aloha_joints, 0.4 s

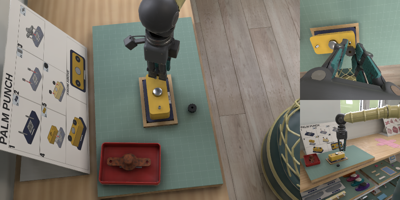R joints 115 24 69 91 -67 -81 -103, 783 -8 127, 0 0 -100, -30 -95 0, 21. Torso joints 458. Camera 791 509 964, 2 -45 -89, -100 1 -3
[2.011, 0.425, 1.208, 1.580, -1.163, -1.409, -1.790, 0.19, 0.458]

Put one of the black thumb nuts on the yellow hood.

[2.006, 0.421, 1.204, 1.571, -1.164, -1.405, -1.795, 0.15, 0.458]
